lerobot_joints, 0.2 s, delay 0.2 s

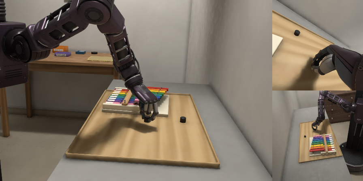R joints 5 121 -45 127 57 -63 135, 268 -505 45, 0 0 -100, 0 -100 0, 15, tips 13 24 104, 21 51 106, 5 53 105, -8 34 52, -17 33 48. Torso joints 542. Base. Camera -532 -981 401, 80 53 -27, 56 -83 4
{"j1.pos": 4.9, "j2.pos": 120.9, "j3.pos": -45.0, "j4.pos": 126.7, "j5.pos": 57.3, "j6.pos": -62.6, "j7.pos": 134.7, "grip.pos": 18, "thumb_x.pos": 12.5, "thumb_y.pos": 24.5, "thumb_z.pos": 104.5, "index_x.pos": 20.7, "index_y.pos": 51.1, "index_z.pos": 105.8, "middle_x.pos": 5.5, "middle_y.pos": 52.8, "middle_z.pos": 105.5, "ring_x.pos": -7.9, "ring_y.pos": 33.6, "ring_z.pos": 52.5, "little_x.pos": -17.3, "little_y.pos": 32.7, "little_z.pos": 47.7, "t1.pos": 541.6, "forward.pos": 0.0, "left.pos": 0.0, "turn_left.pos": 0.0}

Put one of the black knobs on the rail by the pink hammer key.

{"j1.pos": -5.7, "j2.pos": 130.0, "j3.pos": -21.3, "j4.pos": 135.1, "j5.pos": 72.6, "j6.pos": -69.7, "j7.pos": 141.0, "grip.pos": 0, "thumb_x.pos": 14.3, "thumb_y.pos": 36.0, "thumb_z.pos": 100.7, "index_x.pos": 19.2, "index_y.pos": 44.1, "index_z.pos": 103.8, "middle_x.pos": 5.4, "middle_y.pos": 47.6, "middle_z.pos": 103.5, "ring_x.pos": -7.9, "ring_y.pos": 33.6, "ring_z.pos": 49.4, "little_x.pos": -17.3, "little_y.pos": 32.8, "little_z.pos": 44.7, "t1.pos": 541.1, "forward.pos": -0.1, "left.pos": 0.0, "turn_left.pos": 0.0}
